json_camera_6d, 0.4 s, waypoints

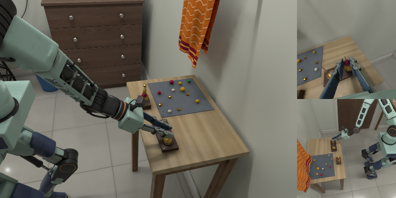R 64 112 760, 81 39 44, 10 64 -76, 22. Base. Camera 653, 5 -76 -65
{"arm": {"position": [0.064, 0.112, 0.760], "rotation": [0.581, -0.659, -0.478, 0.099, 0.640, -0.762], "gripper": 0.022}, "base": [0.000, 0.000, 0.000]}

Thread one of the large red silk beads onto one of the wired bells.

{"arm": {"position": [0.064, 0.125, 0.770], "rotation": [0.582, -0.658, -0.478, 0.098, 0.640, -0.762], "gripper": 0.019}, "base": [0.000, 0.000, 0.000]}
